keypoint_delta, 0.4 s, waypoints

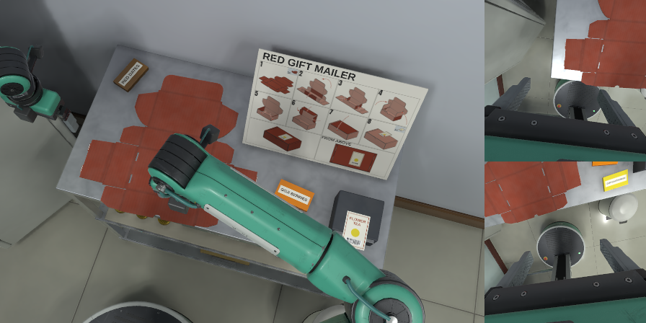R -93 885 245, 0 100 0, 95 0 -31, 110. L -438 991 468, 0 100 0, 95 0 -31, 110. Base. Camera 1263, 1 94 35, 100 -1 0

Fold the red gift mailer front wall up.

R497499498500500501500500501 L497499499500500500500500500 B511486500
